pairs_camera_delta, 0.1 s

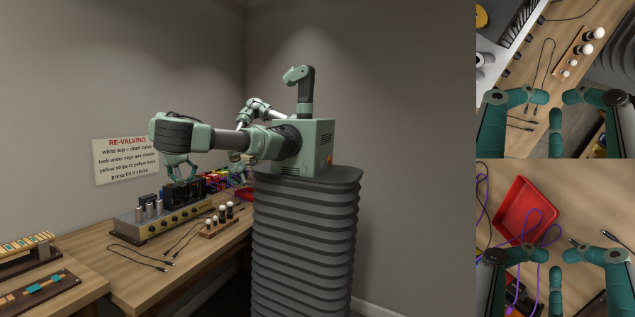R 14 138 1357, 19 88 44, -54 47 -70, 20, tips 0 -18 132, 16 9 132, -15 9 133. L -203 95 978, 28 90 35, 78 -42 46, 20, tips 0 18 133, 15 -9 133, -15 -9 133. Base. Camera 482, 1 -98 -17

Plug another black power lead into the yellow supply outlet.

R: position x=-25 y=+24 z=-33 rotation rx=+0.1 ry=+0.0 rz=-0.1 thumb thumb_x=+0 thumb_y=+0 thumb_z=+0 index index_x=-1 index_y=+0 index_z=+0 middle middle_x=+0 middle_y=+0 middle_z=+0 | L: position x=+0 y=+14 z=+4 rotation rx=-0.1 ry=+12.8 rz=+2.2 grip=+1 thumb thumb_x=+0 thumb_y=+0 thumb_z=+0 index index_x=+0 index_y=+0 index_z=+0 middle middle_x=+0 middle_y=+0 middle_z=+0 | base forward=+0 left=+0 turn_left=+0.0
